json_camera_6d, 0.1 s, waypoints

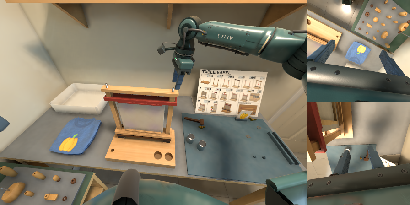R 99 -86 515, -9 73 68, -9 -69 72, 44. L -340 46 202, 0 75 66, -99 11 -13, 110. Base. Camera 608, 0 -75 -66
{"right": {"position": [0.099, -0.086, 0.515], "rotation": [-0.992, -0.001, -0.126, -0.091, -0.687, 0.721], "gripper": 0.044}, "left": {"position": [-0.340, 0.046, 0.202], "rotation": [0.171, 0.650, -0.741, -0.985, 0.114, -0.128], "gripper": 0.110}, "base": [0.000, 0.000, 0.000]}

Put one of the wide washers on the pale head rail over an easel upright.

{"right": {"position": [0.189, -0.042, 0.540], "rotation": [-0.992, -0.001, -0.125, -0.091, -0.680, 0.728], "gripper": 0.044}, "left": {"position": [-0.340, 0.045, 0.202], "rotation": [0.172, 0.650, -0.741, -0.985, 0.113, -0.129], "gripper": 0.110}, "base": [0.000, 0.000, 0.001]}
